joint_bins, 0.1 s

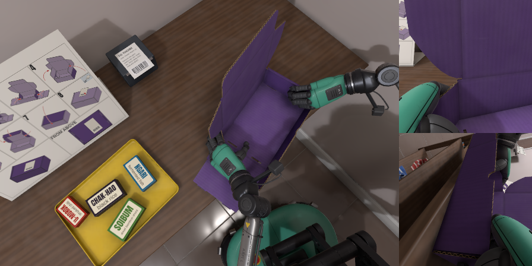R joints 33 38 -33 85 85 -54 -108, 568 -154 791, 61 16 -77, -23 97 2, 5, tips 14 40 121, 21 58 125, 5 63 126, -12 66 122, -26 68 109. L joints 7 25 -33 108 -25 -45 98, 526 102 776, 51 -44 -74, -81 -53 -24, 77, tips 34 -4 125, 21 -97 126, 4 -95 125, -12 -92 122, -27 -91 108. Torso joints 247. Base. Camera 381 244 1449, 29 -9 -95, -40 -92 -3

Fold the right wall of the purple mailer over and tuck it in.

137 126 124 122 126 117 137 0 128 128 128 128 128 128 128 128 128 128 128 128 128 128 128 128 128 128 128 128 128 128 224 128 128 128 128 128 128 128 128 128 128 128 128 128 128 128 128 128 128 128
